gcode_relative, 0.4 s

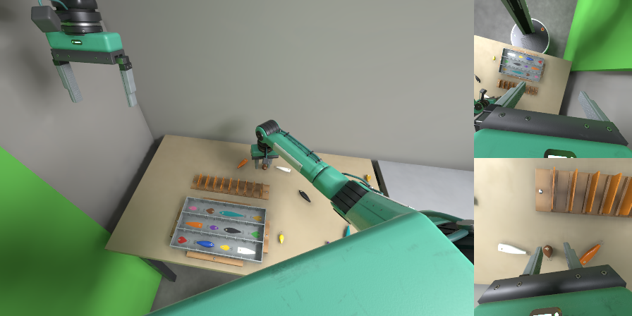R 641 -323 887, 0 0 -100, 24 97 0, 43. L 583 115 1380, -24 14 -96, 41 91 3, 110. Base. Head -19 50. Camera 129 -26 1648, 60 -21 -77, -32 -95 0

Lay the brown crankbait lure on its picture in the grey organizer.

T1 G91 G1 X10.0 Y-13.3 Z-11.2 A0.2 B0.0 C-2.9 S43.3
